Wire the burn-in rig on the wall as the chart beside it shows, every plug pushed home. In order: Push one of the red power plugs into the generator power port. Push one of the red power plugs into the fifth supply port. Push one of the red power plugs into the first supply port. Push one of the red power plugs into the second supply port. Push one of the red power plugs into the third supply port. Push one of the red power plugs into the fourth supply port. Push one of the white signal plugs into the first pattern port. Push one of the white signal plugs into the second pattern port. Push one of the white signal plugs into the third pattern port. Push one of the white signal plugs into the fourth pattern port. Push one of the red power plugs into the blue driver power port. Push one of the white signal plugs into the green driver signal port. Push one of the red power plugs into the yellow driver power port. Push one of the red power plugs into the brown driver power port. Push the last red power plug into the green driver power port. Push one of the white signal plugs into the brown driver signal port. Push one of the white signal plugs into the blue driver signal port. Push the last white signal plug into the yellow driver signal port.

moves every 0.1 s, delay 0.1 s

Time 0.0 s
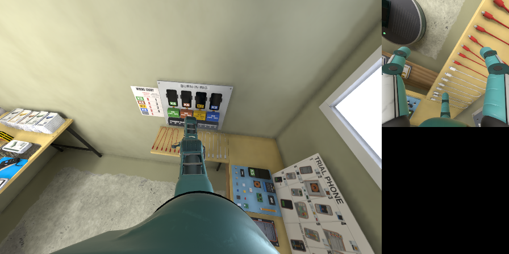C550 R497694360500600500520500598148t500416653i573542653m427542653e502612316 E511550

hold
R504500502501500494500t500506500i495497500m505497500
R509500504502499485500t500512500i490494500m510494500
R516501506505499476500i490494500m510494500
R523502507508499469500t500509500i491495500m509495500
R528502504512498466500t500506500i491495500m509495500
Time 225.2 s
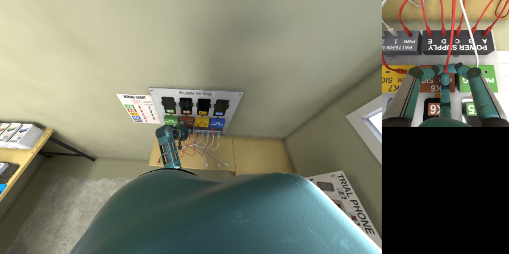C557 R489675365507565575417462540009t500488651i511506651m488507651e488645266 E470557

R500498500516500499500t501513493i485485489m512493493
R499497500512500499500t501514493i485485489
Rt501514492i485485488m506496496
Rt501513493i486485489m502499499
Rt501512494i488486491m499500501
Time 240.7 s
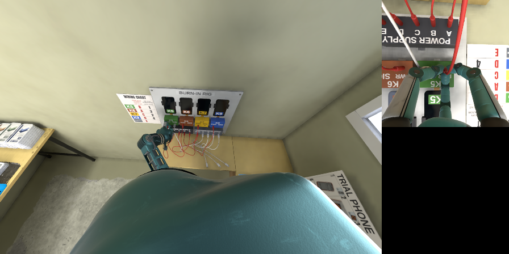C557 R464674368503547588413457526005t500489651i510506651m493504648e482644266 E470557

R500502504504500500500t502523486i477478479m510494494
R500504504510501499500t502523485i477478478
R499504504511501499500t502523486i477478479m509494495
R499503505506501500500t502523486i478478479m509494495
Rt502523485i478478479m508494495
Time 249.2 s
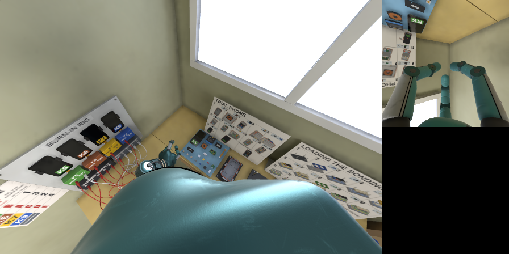C557 R479673333518546587420456540023t500480653i517510652m483510653e500647243 E477557

E627500
E629500
E615500
E588500
E552500
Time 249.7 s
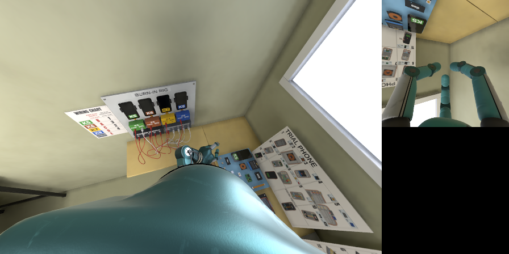C557 R542673326567546558461456581023t500480653i517510652m483510653e504647242 E515557

hold
hold
hold
hold
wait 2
R498500502506503506500
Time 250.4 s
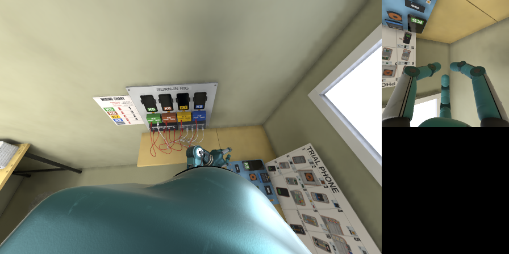C557 R553673320574546549471456585023t500480653i517510652m483510653e505647241 E522557

R495502504512508512500
R492505506516512517500
R489509508519515521500
R486512510519517523500
R484514511517517524500
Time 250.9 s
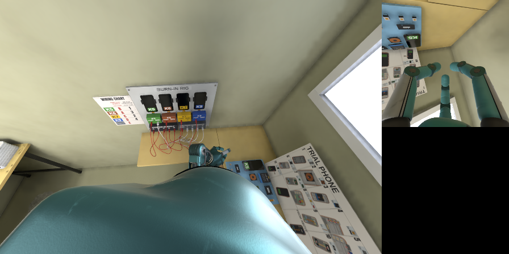C557 R550676323570552548499433574023t500480653i517510652m483510653e505647243 E522557

R483516513514517525500
R483516514511518527500
R484514513509518528500
R485514511506518529500
R486516509503518529500
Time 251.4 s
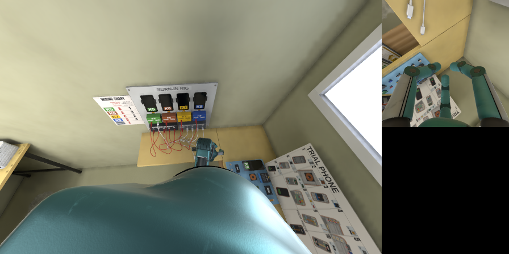C557 R541685329556571542555430546023t500480653i517510652m483510653e506647251 E522557

R486519507500519529500
R486526506495518528500
R487532506489514526500
R490536506484507521500
R494536505482500516500
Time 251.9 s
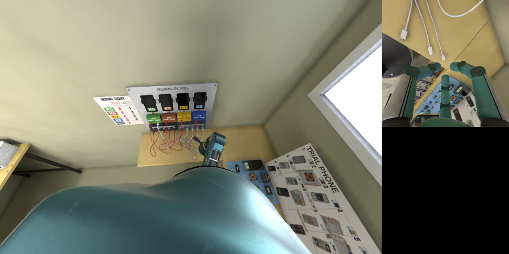C557 R532698333524595522593472521023t500480653i517510652m483510653e511646263 E522557

R496529503484494511500
R497521500487490508500
R498512498492492504500
hold
hold
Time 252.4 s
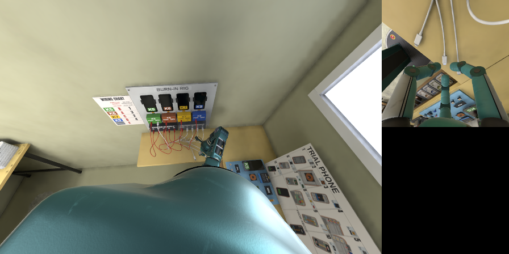C557 R529712333504600497594497533023t500480653i517510652m483510653e519639281 E522557

hold
hold
R498512502
R496522504
R497521503
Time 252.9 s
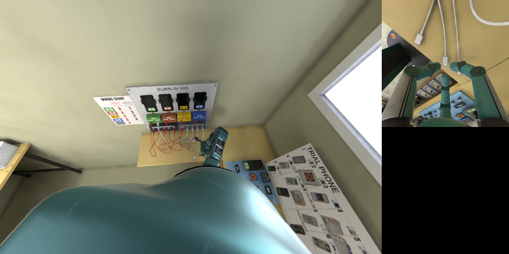C557 R529715334504600497594497534023t500480653i517510652m483510653e519638283 E522557

R499514502500501500500
R500508500
R501505500
R501504499
R501503499
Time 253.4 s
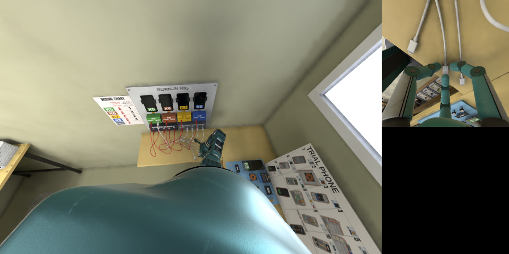C557 R528722334504600496594497533023t500480653i517510652m483510653e521636286 E522557

R501502499
hold
hold
hold
hold
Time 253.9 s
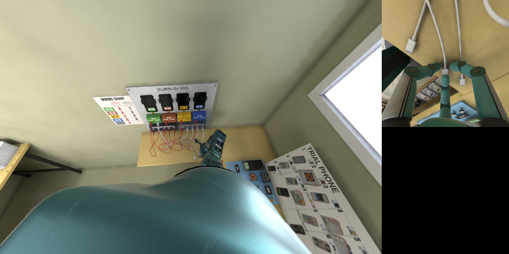C557 R529723334504600497594497533023t500480653i517510652m483510652e521636287 E522557

Rt500503500i498499500
Rt500506500i496498500
Ri496498500
Rt500506500i496497500
Rt500500499i495497500
Rt500504498i496498498m504498499
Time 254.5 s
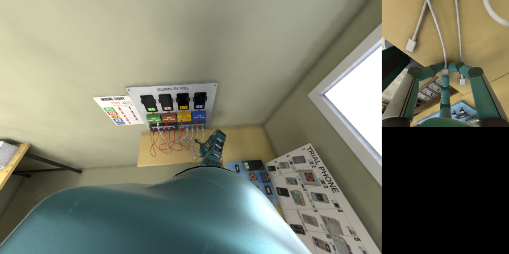C557 R529723334504600496594497533018t500485653i514508653m483510652e521636287 E522557

Rt500507496i492496495m508495496
R500497500t500512494i488493492m514492493
R500492500t500516492i482490489m518489490
R500487500t500514494i485491491m512493494
R499482500501499499500t500511495i488493493m508495496
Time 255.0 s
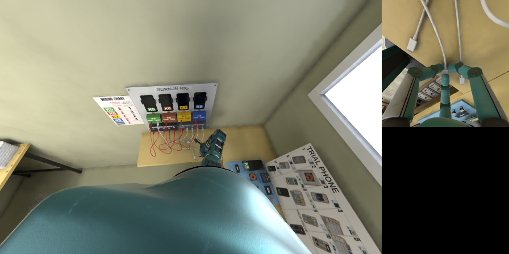C557 R528721334504600496594497533013t500486652i513507652m486508651e520637285 E522557

R495477502507497496500
R489472504513494493500t500511494i487492492m509494494
R480467506518487488500t500513493i485491491m511493493
R473464507521480484500t500515492i483490489m513492492
R469468509519474483500i483489489m514492492
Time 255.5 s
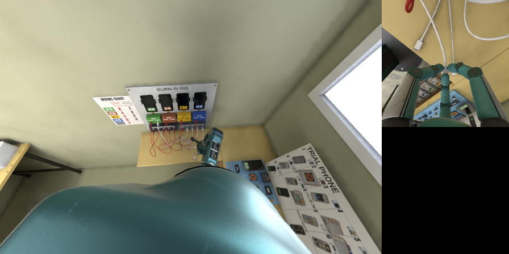C557 R524707336515598515589480541012t500487652i512507652m487508651e512643272 E522557

R468475511515471482500i483489489
R467481511512470481500i483489489
R467485509509469481500i483489489
R467486508506469480500i483489489
R467486507505469480500i483489489
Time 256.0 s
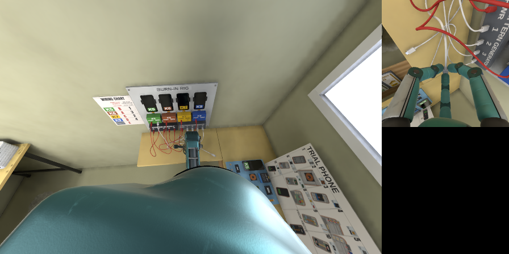C557 R507693343527581552544442568012t500487652i512507652m487508651e504646259 E522557

R467485507504469480500i483488489
R467484508503469480500i484488489
R468484511502469481500i484488489
R468484515502469481500i484488489
R469484521502468481500i484488489
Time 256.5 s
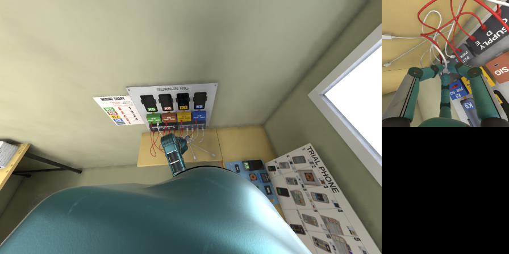C557 R489684348518568571475433570012t500487652i512507652m487508651e500646260 E522557

R472485527501469481500i484488489
R477487531500471481500i484488489m513491491
R482490532500474482500i484488489m513491491
R488493529500479485500i484487489m513491491
R493495524501485488500i484487489m513491491
